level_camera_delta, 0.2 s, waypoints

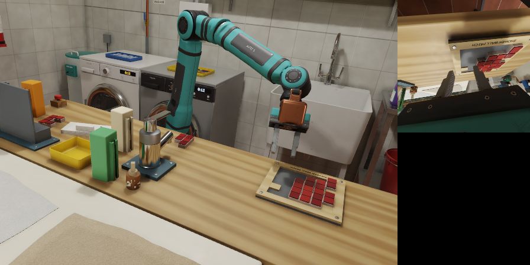R 277 373 768, -19 76 -62, 96 0 -28, 44. Camera 441, 3 40 92, 100 -8 0

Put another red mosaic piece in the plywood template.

R351500570502478499500
